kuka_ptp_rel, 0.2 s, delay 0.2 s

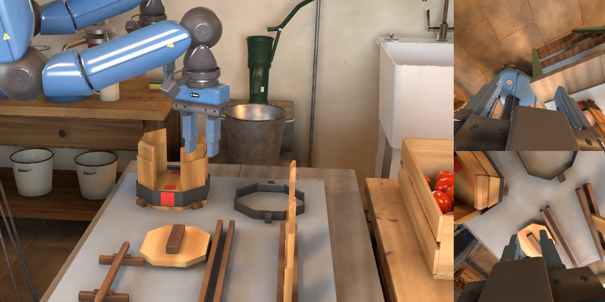R joints 22 3 107 1 -110 -56, 423 -349 180, 1 1 -100, 57 -82 0, 36. L joints -7 20 89 0 -109 27, 545 157 202, 0 0 -100, 34 -94 0, 94. Torso joints 825. Base. Camera -122 -1425 603, 46 82 -34, 88 -48 1

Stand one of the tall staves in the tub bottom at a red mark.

R: PTP_REL {A1 4.67, A2 7.02, A3 -7.37, A4 0.06, A5 0.21, A6 -9.97}
L: PTP_REL {A1 0.00, A2 0.13, A3 -0.27, A4 0.00, A5 0.10, A6 0.00}
